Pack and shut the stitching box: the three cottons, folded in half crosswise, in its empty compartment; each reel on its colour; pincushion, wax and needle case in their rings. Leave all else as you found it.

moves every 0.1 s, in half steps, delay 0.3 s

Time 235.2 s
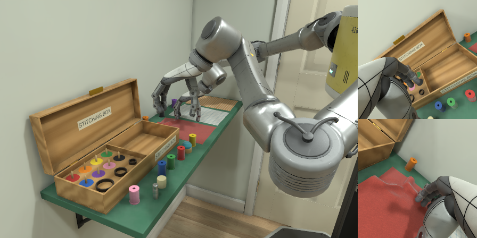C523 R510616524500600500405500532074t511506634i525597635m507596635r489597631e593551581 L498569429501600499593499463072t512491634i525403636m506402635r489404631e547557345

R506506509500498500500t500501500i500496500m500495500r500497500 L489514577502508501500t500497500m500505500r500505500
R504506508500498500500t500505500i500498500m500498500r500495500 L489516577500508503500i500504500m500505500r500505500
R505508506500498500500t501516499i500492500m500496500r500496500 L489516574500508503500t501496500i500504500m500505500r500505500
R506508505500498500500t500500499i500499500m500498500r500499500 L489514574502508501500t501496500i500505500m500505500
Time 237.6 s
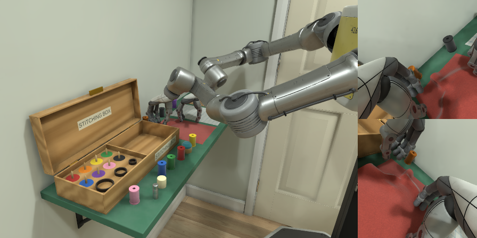C523 R512620528501600500404501528055t513515634i525587636m506587636r489587631e597551583 L481616505501600499583499444026t515470634i525428635m506428635r489427631e544567412

Lr501500500
hold
hold
hold
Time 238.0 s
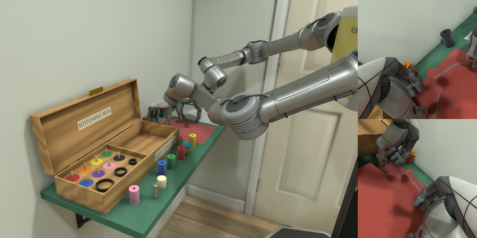C523 R512620528501600500404501528055t513515634i525587636m506587636r489587631e597551583 L481619505500600500583500444027t515471634i525428635m506427635r489427631e545567412

L502496497
R501498496 L504494495
hold
R502496497
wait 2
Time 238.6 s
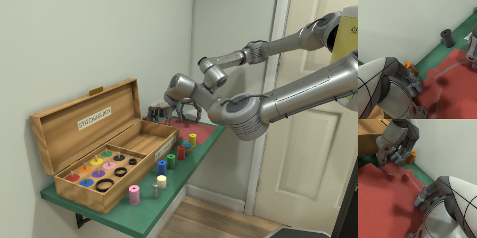C523 R512620528501600500404501528055t513515634i525587636m506587636r489587631e597551583 L481619505500600500583500444027t515471634i525428635m506427635r489427631e545567412

R501500496 L503502500
R501502496 L503508500
R502504497 L501508498
L501504498
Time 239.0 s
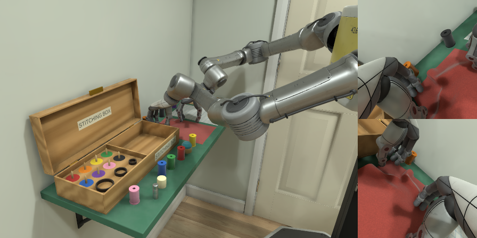C523 R512620528501600500404501528055t513515634i525587636m506587636r489587631e597551583 L481619505500600500583500444027t515471634i525428635m506427635r489427631e545568412

hold
hold
hold
R501498498 L502500497
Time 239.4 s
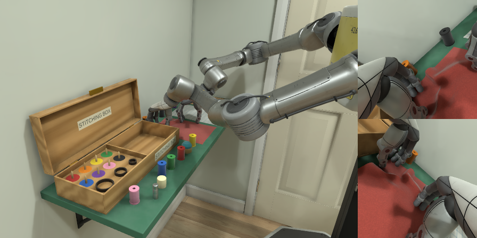C523 R512621528501600500404501528055t513515634i525587636m506587636r489587631e597551583 L481621505500600500583500444027t515471634i525428635m506427635r489427631e545568412

R501500498
R501502498 L501500498
R501502498
R502502497 L501500498
R502502497 L502500497
L502500497
